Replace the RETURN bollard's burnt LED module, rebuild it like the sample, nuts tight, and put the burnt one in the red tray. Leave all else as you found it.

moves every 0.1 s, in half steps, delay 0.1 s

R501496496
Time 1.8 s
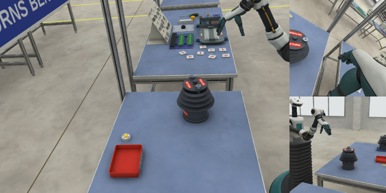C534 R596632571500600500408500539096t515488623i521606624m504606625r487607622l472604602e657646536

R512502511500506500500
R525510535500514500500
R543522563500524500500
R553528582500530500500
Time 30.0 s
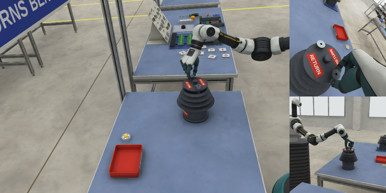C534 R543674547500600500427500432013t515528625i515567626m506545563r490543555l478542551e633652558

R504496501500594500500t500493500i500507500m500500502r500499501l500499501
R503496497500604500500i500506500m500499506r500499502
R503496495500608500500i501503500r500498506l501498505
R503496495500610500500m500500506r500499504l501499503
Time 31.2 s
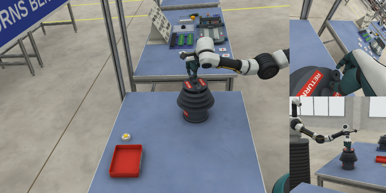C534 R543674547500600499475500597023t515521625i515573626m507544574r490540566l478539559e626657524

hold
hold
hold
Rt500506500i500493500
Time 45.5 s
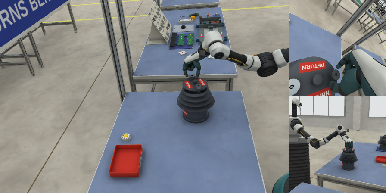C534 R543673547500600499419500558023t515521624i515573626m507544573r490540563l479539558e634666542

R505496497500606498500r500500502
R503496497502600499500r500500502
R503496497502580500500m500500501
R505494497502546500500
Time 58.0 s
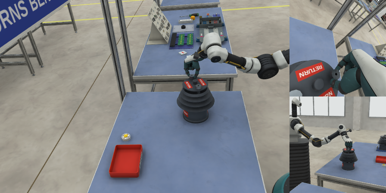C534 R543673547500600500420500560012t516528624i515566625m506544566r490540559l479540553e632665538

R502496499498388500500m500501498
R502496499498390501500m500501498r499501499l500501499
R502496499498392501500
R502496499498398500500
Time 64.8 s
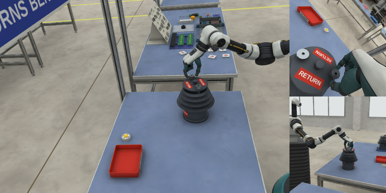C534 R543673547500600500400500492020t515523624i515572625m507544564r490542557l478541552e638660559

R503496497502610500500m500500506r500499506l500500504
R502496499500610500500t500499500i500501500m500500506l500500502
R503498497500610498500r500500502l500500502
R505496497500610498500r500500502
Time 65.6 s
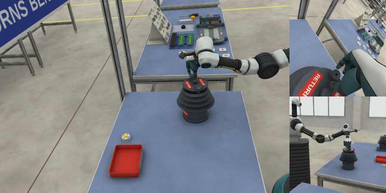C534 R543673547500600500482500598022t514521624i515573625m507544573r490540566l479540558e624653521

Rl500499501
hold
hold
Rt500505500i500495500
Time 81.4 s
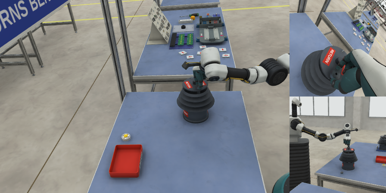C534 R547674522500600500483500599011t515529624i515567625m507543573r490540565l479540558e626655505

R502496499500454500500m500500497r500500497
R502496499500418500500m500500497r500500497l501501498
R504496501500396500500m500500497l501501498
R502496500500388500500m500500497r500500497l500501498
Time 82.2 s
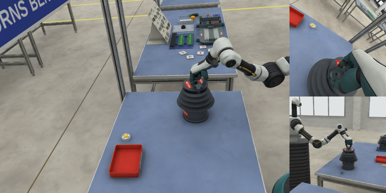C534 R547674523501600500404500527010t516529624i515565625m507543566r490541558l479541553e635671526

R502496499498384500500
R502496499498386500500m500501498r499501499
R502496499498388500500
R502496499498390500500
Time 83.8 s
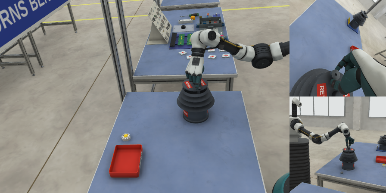C534 R547674522500600500455500411014t515526624i515566625m506545563r490543556l478542551e627654543

R504496499500610500500t501494500i500507500m500500503r500498503l500499501
R503496497500612500500m500498507r500498506l501498505
R503498495500612500500t500497500i500503500m500498508r500499505l500499504
R503498497500614500500m500499507r500500503l501499506
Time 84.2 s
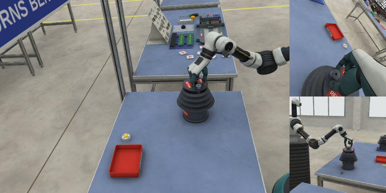C534 R547674522500600500404500472022t516521624i515573625m506543569r490541561l478540554e636668543

R502496499500614500500i500499500m500500505r500500502
R502496499500614500500m500500502r500500502l501499504
R504496499502612499500m500501502r500500502l500500502
R504498499502612499500r500500502
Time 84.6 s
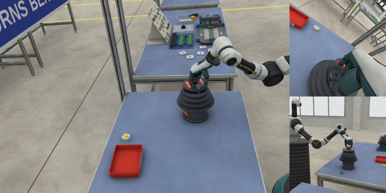C534 R547674522499600499407500537023t515520624i515573625m506543573r490541563l479539558e635672529

R505496497502614499500r500500502l500500501
R503496497502610499500
R503496497500608498500r500500502
R504496499500580498500r500499501
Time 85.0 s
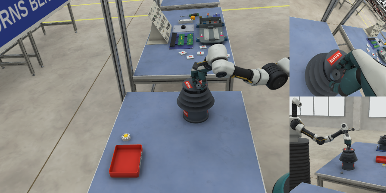C534 R547674522499600499467500594023t515520624i515573625m506544574r490541565l478539560e628660508

R506494499502540499500
hold
hold
hold
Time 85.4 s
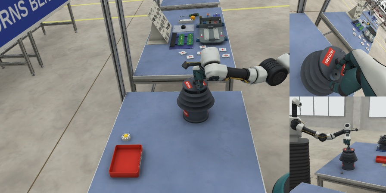C534 R547674523500600500484500599023t515520624i515573625m506544574r490540566l478539560e626655506

Rt500504500i500495500
hold
Rt500504500i500495500
Rt500503500i500495500
Rt500503500i500495500
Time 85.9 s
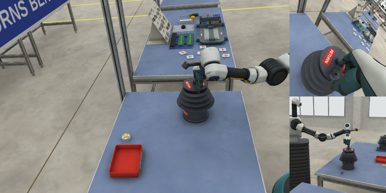C534 R547674522500600500484500599017t516524624i515569625m506544574r490540566l478539560e626655505

Rt500503500i500499500
Rt500503500
Rt499501500i500496499
Rt500506499i501490498m500500498r500500499l501500499
Rt500507498i501488497m500500497r500500497l501500497
R502498499500488500500i501490498m500500497
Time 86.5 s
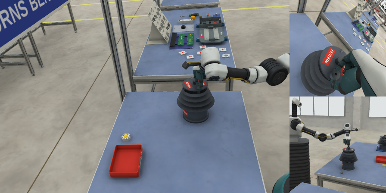C534 R547674522500600500483500599013t515527624i515566626m506544574r490540566l479539560e626655506

R502498499498454500500i501490497m500500497r500500497l501500497
R502496499498418500500t501507499m500500497r500500497l501500497
R502496499500396502500t501508498i502488497m500500497
R502496499500388502500t501510498i502487497m500500497r500500497l500500498
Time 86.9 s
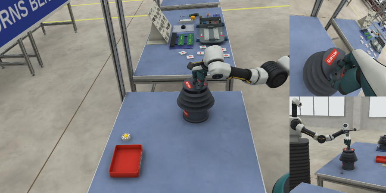C534 R547674523501600500457501590012t515527624i515565625m506544570r490540562l479539556e629662509

R502496499500386500500m500500497r500500497l500500498
R502496499500384500500m500500497l500500498
R503498497500386500500t500511497i502486496m500500497r500501498l500501498
R503498497500384500500t499512497m500500497
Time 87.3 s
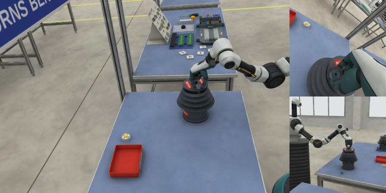C534 R547674523500600500407500536012t516527624i515565626m506544566r491540559l479539553e634671526

R503498497498384500500t500513496i503485495
R502496499498386500500m500501498r499501499l500501499
R504496499498388500500
R502496499498390500500r499501499l500501499
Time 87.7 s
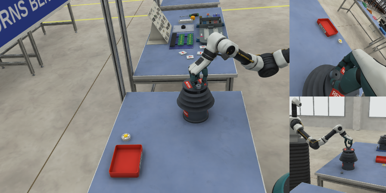C534 R547674522500600501412500452012t516528624i516565625m506545563r490541557l479541552e635664547

R504496499498396500500
R502496500499402498500
R504496499498422500500r500502499
R504496499498456500500t499508498i501489497
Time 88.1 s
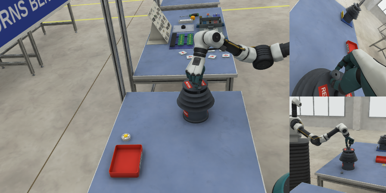C534 R547674522500600500463500407012t517528624i516564625m506545563r490541556l478542551e626652541

Rt498505499i500493498
Rm500500501r500500501l500500501
Ri501493499m500499502
Rt499504499i501494499
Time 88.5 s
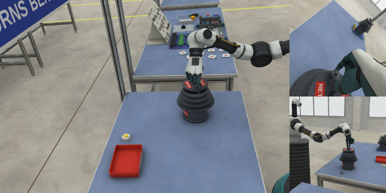C534 R547674522500600500474500403013t516527624i515565625m506545563r490543557l478542552e625650540

R504496499502504500500t500501500i501497500m500500499
R504496499502514500500t500499500i500501500r500500499l500500499
R504496501500544500500t501497500i500503500
R504498501500576500500t501495500i500505499
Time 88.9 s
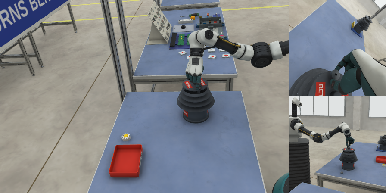C534 R547674522500600500463500407015t516525624i515567626m506545562r490542556l478542551e627653543

R504498499500600500500
R505496497500608500500t500498500i500504500m500500502r500500502l501500501
R503494495500610502500t499499500m500499506r500499504l501498503
R503496495500612502500m500500507l501498506
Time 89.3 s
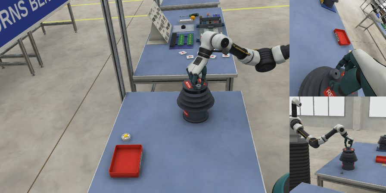C534 R547674523500600500417501445021t517522624i515571625m506545563r490542557l478542551e634663548

R503496497500614500500i500501500m500500506r500498506l500499504
R502498499500614500500m500500506l500500502
R502496499500612498500r500499505l500500502
R504498499500614498500t499499500m500500502r500500502
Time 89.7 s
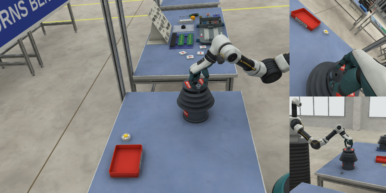C534 R547674523499600499402499518022t516521624i515573625m506544572r490540563l478540556e636671535

R505496497502614499500m500500502r500500502
R505498497502614499500l501500502
R503496497502610499500
R502496499500608498500
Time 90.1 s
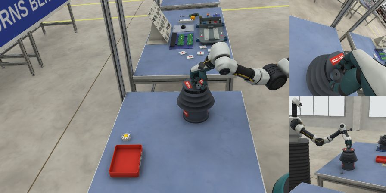C534 R547674523499600499441500581022t515521624i515573625m507544574r490540566l478540558e632667515

R505494497502584499500
R507494497502544499500
hold
hold
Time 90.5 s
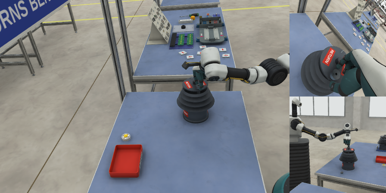C534 R547674522500600500484500599023t515521624i515573625m507544574r490540566l479540559e626655506

hold
Rt500504500i500495500
hold
R502496499i500495500
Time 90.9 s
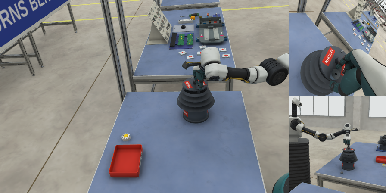C534 R547674522500600500483500599020t515522624i515571625m507544574r490540566l479540559e626655505

Rt500503501i500495500
Rt500503501i500495500
Rt500504500i500497500
Rt500506500i500500499
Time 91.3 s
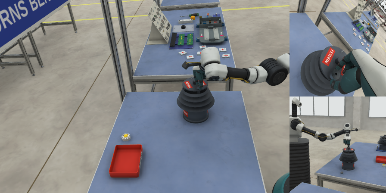C534 R547674522500600500483500599014t515526625i515566626m507544574r490540566l479540559e626655505

Rt500502499i500497499
Rt500506498i501491498m500500499r500500499
Rt501511497i502486497m500500497r500500497l500500498
R502496500500492502500t501514496i502483495
R502496499500458502500m500500497r500500497l501500497
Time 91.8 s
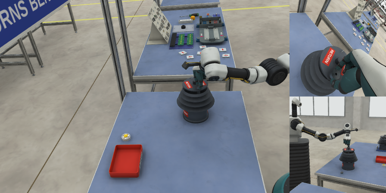C534 R547674523500600500482500598011t515528624i515565625m507544572r490540564l479540558e626655506

R502496499498420500500t501514496m500500497r500500497
R502496499500396500500m500500497l501501498
R502496499500390500500m500500497r500500497l500500498
R502496499500386500500
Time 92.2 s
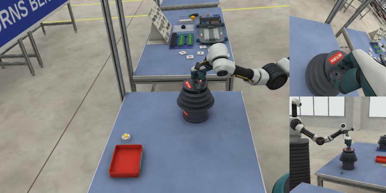C534 R547674523500600500436500576011t515529624i515565625m507544569r490540561l479540555e631665512

R502496499500384500500m500500497r500501497l500500498
R502496499500386500500
R502496499498386500500m500500497r500501498l500501498
R502496499498384500500
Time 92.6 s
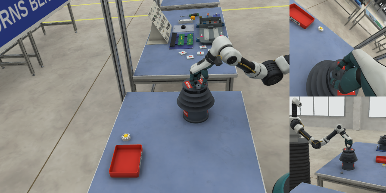C534 R547674523500600501400500500011t515528624i515564625m507544566r490541558l479540553e636671536

R502496499498384500500m500500497r499501498l500501498
R502496499498388500500
R502496499498390500500
R502496499498396500500i502486496m500501499r500502499
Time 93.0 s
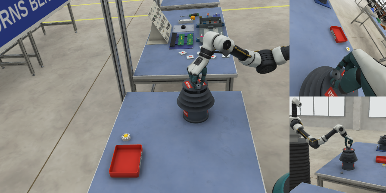C534 R547674522500600501422501438011t515528624i515564625m507544563r490541556l478541551e634664547

R502496499498404500500
R503496497498420500500
R503496497498452501500
hold
